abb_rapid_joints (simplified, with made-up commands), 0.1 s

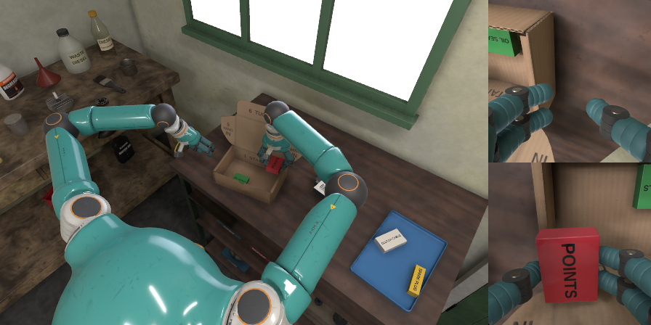R joints 118 42 -76 78 94 -89 -31, 583 -45 932, 8 1 -100, -4 100 1, 40, tips 0 -29 145, 12 28 146, -12 28 147. L joints 97 85 -63 121 86 -68 -24, 521 206 934, 37 -22 -90, -1 97 -24, 27, tips 0 23 145, 12 -22 147, -12 -22 147. Torso joints 398. Base. Camera -66 -305 1735, 57 34 -75, 47 -88 -4
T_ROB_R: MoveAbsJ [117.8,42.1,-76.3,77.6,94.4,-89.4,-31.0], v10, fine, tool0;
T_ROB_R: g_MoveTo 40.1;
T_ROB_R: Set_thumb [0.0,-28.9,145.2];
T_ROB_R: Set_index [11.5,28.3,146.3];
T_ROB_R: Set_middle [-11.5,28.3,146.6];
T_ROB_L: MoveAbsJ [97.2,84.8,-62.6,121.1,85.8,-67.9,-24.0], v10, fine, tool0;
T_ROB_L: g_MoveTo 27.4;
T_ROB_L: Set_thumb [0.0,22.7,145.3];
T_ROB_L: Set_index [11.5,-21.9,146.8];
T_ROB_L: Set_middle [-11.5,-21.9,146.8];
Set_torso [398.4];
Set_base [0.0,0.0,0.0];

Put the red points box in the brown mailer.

T_ROB_R: MoveAbsJ [118.9,32.9,-76.2,68.6,93.0,-89.4,-30.8], v400, fine, tool0;
T_ROB_R: g_MoveTo 25.3;
T_ROB_R: Set_thumb [0.0,-20.3,143.4];
T_ROB_R: Set_index [11.5,22.0,144.6];
T_ROB_R: Set_middle [-11.5,21.6,145.3];
T_ROB_L: g_MoveTo 28.0;
T_ROB_L: Set_thumb [0.0,23.0,145.3];
T_ROB_L: Set_index [11.5,-22.3,146.7];
T_ROB_L: Set_middle [-11.5,-22.2,146.8];
Set_base [-0.1,-0.1,0.0];
